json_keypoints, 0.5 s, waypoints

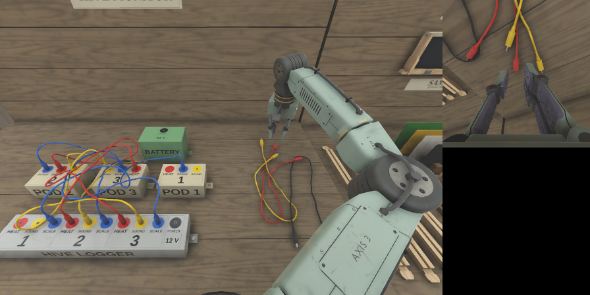R 819 -208 86, 15 -8 -99, 47 88 0, 26. Base. Head 0 40. Camera 241 0 502, 77 0 -64, 0 -100 0
{"arm": {"points": [800.5, -197.7, 204.3, 808.0, -227.8, 86.1, 829.5, -187.3, 86.0]}, "base": [0.0, 0.0, 0.000], "head": [0.000, 0.700]}

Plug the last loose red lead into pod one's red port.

{"arm": {"points": [800.1, -197.3, 138.9, 807.0, -227.7, 20.7, 829.5, -187.7, 20.7]}}
